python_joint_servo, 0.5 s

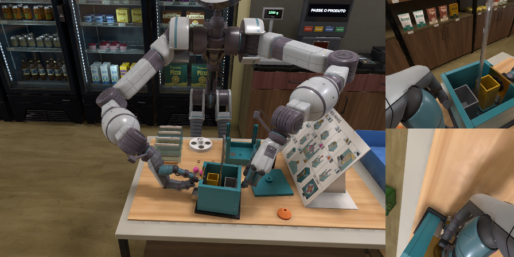R joints 72 42 -47 85 101 -64 122, 816 -108 92, 18 98 -1, 0 -1 -100, 5, tips 20 44 153, 34 69 155, 5 70 155. L joints 114 43 -101 91 88 -41 42, 821 91 109, -20 -35 -91, -96 26 10, 24, tips 22 -28 153, 22 -88 154, 9 -55 92. Torso joints 457. Base. Camera 1608 -92 764, -87 -1 -50, -2 100 1
right.servo_j([1.256, 0.726, -0.822, 1.478, 1.762, -1.125, 2.123])
right.gripper.move(0.005)
right.move_thumb(0.020, 0.044, 0.153)
right.move_index(0.034, 0.069, 0.155)
right.move_middle(0.005, 0.070, 0.155)
left.servo_j([1.992, 0.755, -1.758, 1.582, 1.532, -0.712, 0.726])
left.gripper.move(0.024)
left.move_thumb(0.022, -0.028, 0.153)
left.move_index(0.022, -0.088, 0.154)
left.move_middle(0.009, -0.055, 0.092)
torso.move(0.457)
base.move(0.000, 0.000, 0.000)

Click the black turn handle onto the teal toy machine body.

right.servo_j([1.268, 0.727, -0.843, 1.479, 1.771, -1.112, 2.130])
right.gripper.move(0.000)
right.move_thumb(0.025, 0.080, 0.138)
right.move_index(0.029, 0.048, 0.146)
right.move_middle(0.007, 0.052, 0.145)
